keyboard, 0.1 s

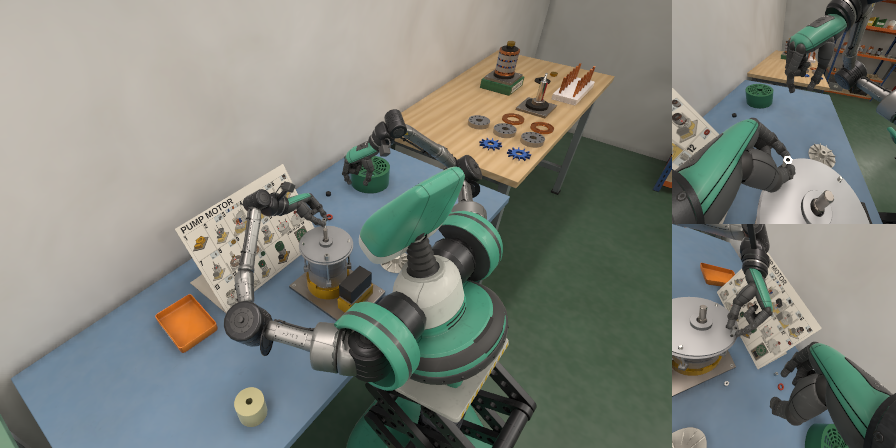R 43 772 1065, 0 100 0, -98 0 18, 20, tips 15 22 124, 15 71 125, 7 43 74, -10 40 66, -22 39 60. L -65 836 959, 67 72 -18, -28 2 -96, 2, tips 16 -35 124, 16 -59 126, 7 -45 64, -10 -43 57, -22 -41 51. Base. Camera 1056, -2 66 75, 100 3 0

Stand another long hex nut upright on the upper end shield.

R> x1 L> f2 x2
